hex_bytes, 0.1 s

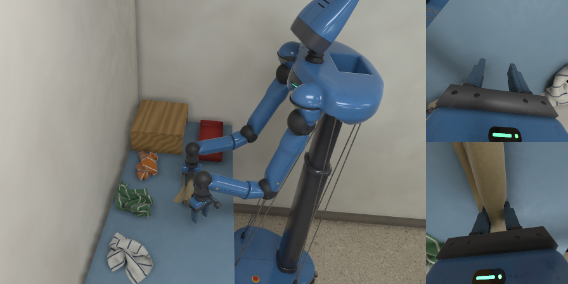R -1 1380 1510, 0 100 0, 100 0 -2, 31. L 49 1284 1186, 0 100 0, -72 1 -69, 51. Base. Camera 2245, 5 59 81, 100 -9 0

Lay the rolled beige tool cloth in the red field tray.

80180A7DC800800800B26800800800800800800765800800800
